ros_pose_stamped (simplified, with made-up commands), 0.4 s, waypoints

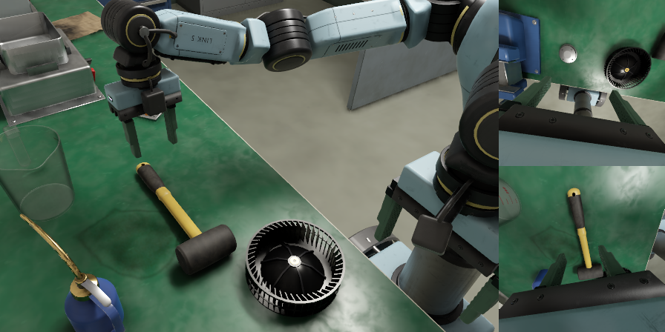R 606 -336 148, 1 12 -99, -100 -8 -2, 61. L 464 117 230, 0 0 -100, 0 -100 0, 110. Camera 773 218 605, -41 -61 -67, -84 54 3
right_pose: {position: {x: 0.6062, y: -0.3356, z: 0.1484}, orientation: {x: -0.734, y: 0.677, z: 0.038, w: 0.047}}
right_gripper: {position: 0.0607}
left_pose: {position: {x: 0.4637, y: 0.1171, z: 0.2304}, orientation: {x: 1.000, y: 0.001, z: 0.000, w: 0.000}}
left_gripper: {position: 0.1100}

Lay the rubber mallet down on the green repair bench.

finished: true
